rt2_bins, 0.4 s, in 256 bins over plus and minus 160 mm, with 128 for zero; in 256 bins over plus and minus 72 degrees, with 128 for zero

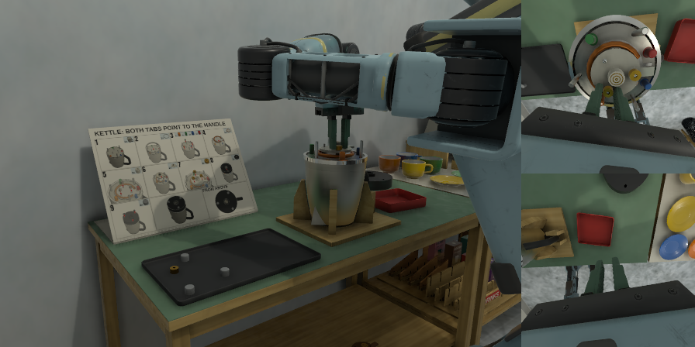R 393 -329 297, -1 0 -100, 1 -100 0, 16. L 429 19 226, -2 0 -100, -47 -88 1, 21. Base. Camera -159 874 395, 69 -68 -23, -70 -71 0

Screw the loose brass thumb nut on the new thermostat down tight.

0 128 128 128 128 128 128 218 128 128 128 128 128 156 227 128 128 128
